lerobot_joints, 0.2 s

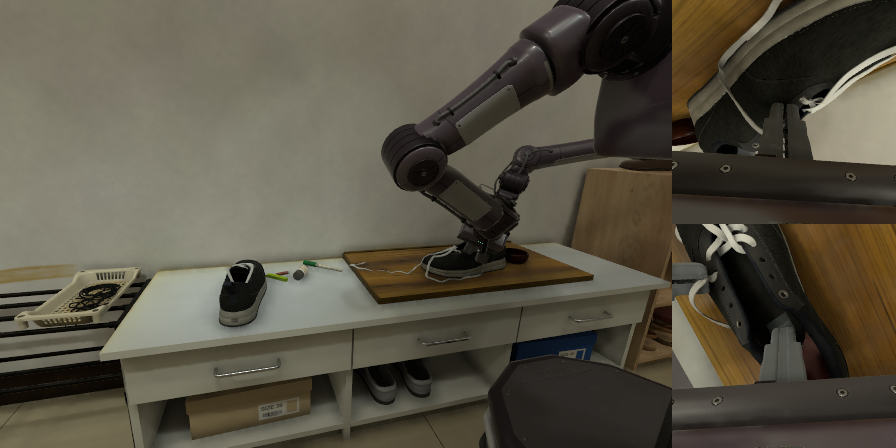R joints 59 24 -83 78 -60 -14 -113, 491 0 504, 5 35 -94, 92 -38 -9, 0. L joints 29 48 -91 110 29 -46 28, 443 88 504, 73 -22 -65, 53 78 34, 2. Torso joints 471. Base. Camera -331 704 808, 94 -25 -25, -25 -97 2
{"right_j1.pos": 59.3, "right_j2.pos": 23.7, "right_j3.pos": -83.0, "right_j4.pos": 77.9, "right_j5.pos": -59.8, "right_j6.pos": -13.9, "right_j7.pos": -113.5, "right_grip.pos": 0, "left_j1.pos": 29.5, "left_j2.pos": 48.1, "left_j3.pos": -91.4, "left_j4.pos": 110.5, "left_j5.pos": 28.9, "left_j6.pos": -45.5, "left_j7.pos": 27.8, "left_grip.pos": 2, "t1.pos": 471.4, "forward.pos": 0.0, "left.pos": 0.0, "turn_left.pos": 0.0}

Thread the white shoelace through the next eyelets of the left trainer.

{"right_j1.pos": 59.1, "right_j2.pos": 23.8, "right_j3.pos": -83.1, "right_j4.pos": 78.0, "right_j5.pos": -59.5, "right_j6.pos": -14.0, "right_j7.pos": -113.6, "right_grip.pos": 3, "left_j1.pos": 29.5, "left_j2.pos": 49.2, "left_j3.pos": -90.2, "left_j4.pos": 111.6, "left_j5.pos": 26.2, "left_j6.pos": -45.6, "left_j7.pos": 29.9, "left_grip.pos": 3, "t1.pos": 471.5, "forward.pos": 0.0, "left.pos": 0.1, "turn_left.pos": 0.0}
